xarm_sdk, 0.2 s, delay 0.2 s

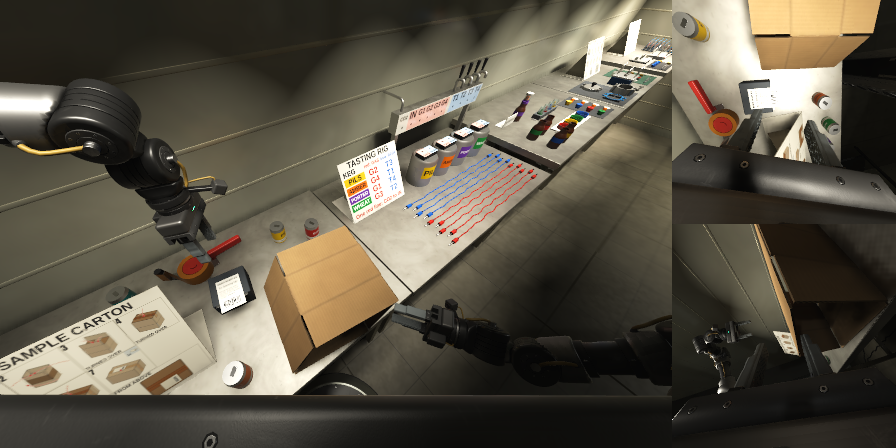R 323 -160 190, 35 93 -10, -12 -7 -99, 47. L 416 295 361, -10 -9 -99, -97 -22 12, 59. Base. Head 0 50. Camera 127 1 786, 64 0 -77, 0 -100 0
right.set_servo_cartesian([322.7, -159.5, 190.3, -96.0, 5.2, -20.9])
right.set_gripper_position(362)
left.set_servo_cartesian([416.0, 295.1, 361.5, 173.3, -3.5, -77.0])
left.set_gripper_position(459)
base.move(0.0, 0.0, 0.0)
head.move(0.1, 50.0)

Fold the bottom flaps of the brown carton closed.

right.set_servo_cartesian([322.3, -157.7, 190.0, -95.8, 5.3, -20.9])
left.set_servo_cartesian([419.5, 295.7, 371.5, 173.2, -4.0, -77.5])
head.move(0.0, 50.0)
